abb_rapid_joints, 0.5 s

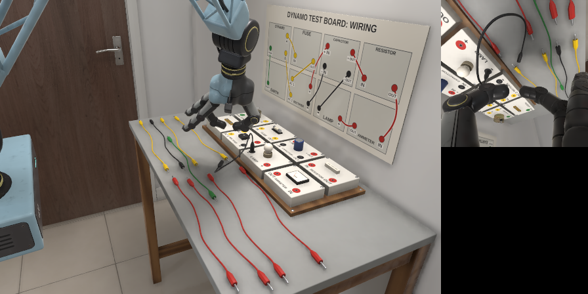R joints 44 37 60 115 153 -38 66, 665 99 123, 11 28 -96, -80 59 8, 17, tips 0 -21 158, 30 116 165, 0 19 160, -30 123 159. Torso joints 479. Camera 241 -652 503, 42 79 -46, 89 -47 0
MoveAbsJ [43.8,37.1,59.8,115.0,152.7,-38.1,65.6], vmax, fine, tool0;
g_MoveTo 16.8;
Set_thumb [0.0,-21.4,157.9];
Set_index [30.3,115.7,164.6];
Set_middle [0.0,18.7,160.0];
Set_ring [-30.3,122.7,158.8];
Set_torso [478.8];

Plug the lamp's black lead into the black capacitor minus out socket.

MoveAbsJ [33.7,33.6,48.8,121.8,144.3,-26.4,96.6], vmax, fine, tool0;
g_MoveTo 16.5;
Set_thumb [0.0,-21.4,158.3];
Set_index [30.3,122.9,158.9];
Set_middle [0.0,19.2,160.2];
Set_ring [-30.3,124.9,157.3];
